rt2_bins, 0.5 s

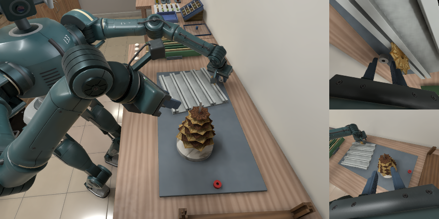R 581 -93 334, 36 62 -70, 87 -49 1, 34. L 658 438 35, 16 45 -88, -95 30 -2, 35. Base. Camera 701 -381 635, -29 62 -73, 92 39 -4

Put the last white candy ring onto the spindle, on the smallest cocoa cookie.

0 128 128 128 128 128 128 176 128 128 119 128 128 128 175 128 128 128
